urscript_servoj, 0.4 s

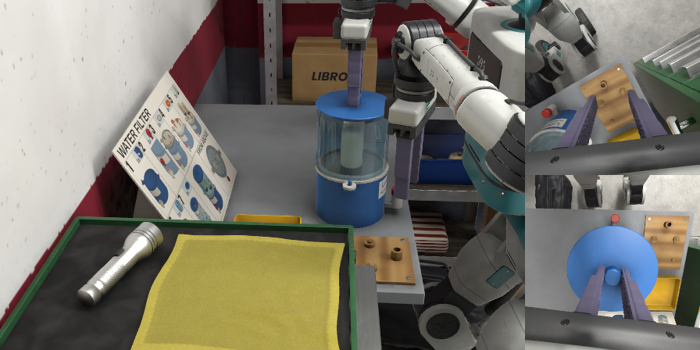R joints 124 16 -94 93 -57 94 -91, 387 -24 1048, 0 0 -100, 21 98 0, 27. L joints 109 55 -83 129 113 -100 -129, 317 203 973, 0 0 -100, 43 90 0, 53. Torso joints 282. Base. Camera 539 1204 1535, 3 -88 -47, -100 -2 -3
servoj([2.1662, 0.2874, -1.6434, 1.6266, -0.9972, 1.6398, -1.5884]) # right
rq_move(201) # right
servoj([1.9035, 0.9677, -1.4528, 2.2578, 1.9724, -1.7444, -2.2539]) # left
rq_move(149) # left
set_torso([0.282])
set_base([0.000, 0.000, 0.0000])

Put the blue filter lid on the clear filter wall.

servoj([2.1477, 0.2913, -1.6531, 1.6483, -1.0153, 1.6174, -1.5786]) # right
rq_move(213) # right
